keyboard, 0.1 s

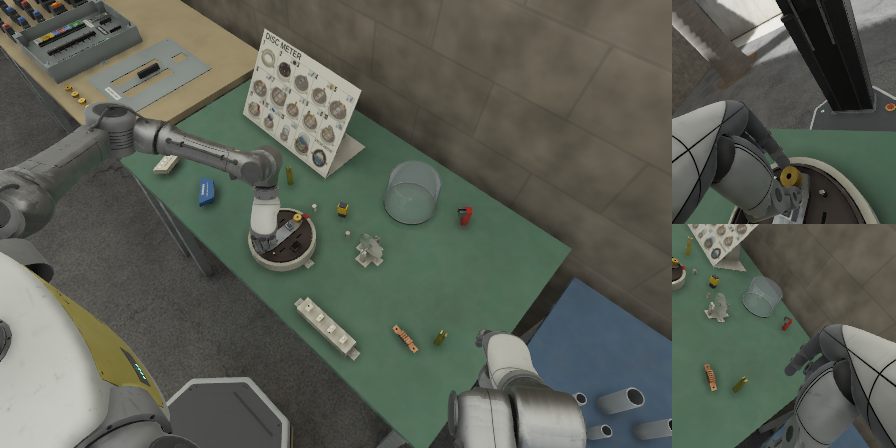R 251 732 170, 0 100 0, 23 0 97, 54, tips 11 2 134, 16 99 135, 7 47 80, -11 43 71. L -190 973 560, -1 100 1, 2 -1 100, 12, tips 15 -32 134, 17 -72 136, 7 -47 72, -11 -44 64. Base. Camera 1044, 0 84 54, 100 -1 0

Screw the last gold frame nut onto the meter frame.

L> f1 q12 z2 thumb 0 1 0 index 0 2 -1 middle 0 0 2 ring 0 0 3
